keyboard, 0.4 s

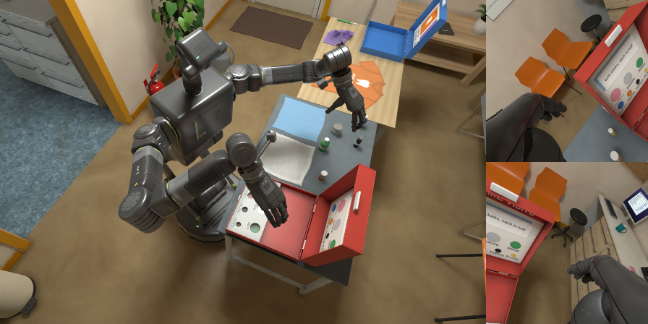R 99 737 307, 0 100 0, 73 0 -68, 96, tips 15 -12 123, 21 106 124, 4 106 125, -13 107 122, -28 104 102. L 387 742 645, 0 100 0, -73 0 68, 96, tips 15 12 123, 21 -106 124, 4 -106 125, -13 -107 122, -28 -104 102. Base. Camera 1949, 3 85 52, 100 -3 0

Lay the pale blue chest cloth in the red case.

R> a2 f1 s4 L> a1 r1 s3 B -7 12 0.8
